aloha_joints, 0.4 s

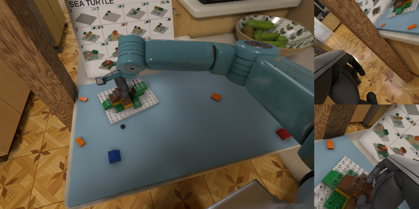R joints 88 27 -80 99 47 -77 70, 594 -64 64, -7 9 -99, 100 6 -7, 17, tips 16 22 107, 18 65 108, 7 45 62. L joints 98 101 -82 129 90 -53 3, 431 381 135, 0 0 -100, -91 42 0, 26, tips 16 -18 106, 16 -76 108, 6 -44 74. Torso joints 171. Base. Head -24 52. Camera 198 -31 470, 56 -25 -79, -41 -91 0
[1.716, 1.769, -1.440, 2.245, 1.569, -0.923, 0.054, 0.27, 0.016, -0.018, 0.106, 0.016, -0.076, 0.108, 0.006, -0.044, 0.074, 1.543, 0.479, -1.389, 1.732, 0.821, -1.351, 1.224, 0.18, 0.016, 0.022, 0.107, 0.018, 0.065, 0.108, 0.007, 0.045, 0.062, 0.171, 0.000, 0.000, 0.000, -0.419, 0.909]

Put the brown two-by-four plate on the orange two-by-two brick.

[1.717, 1.769, -1.439, 2.246, 1.569, -0.923, 0.054, 0.28, 0.016, -0.018, 0.106, 0.016, -0.076, 0.108, 0.006, -0.043, 0.074, 1.561, 0.477, -1.386, 1.745, 0.811, -1.369, 1.222, 0.23, 0.016, 0.020, 0.108, 0.017, 0.069, 0.108, 0.007, 0.045, 0.063, 0.171, 0.000, 0.000, 0.000, -0.419, 0.909]
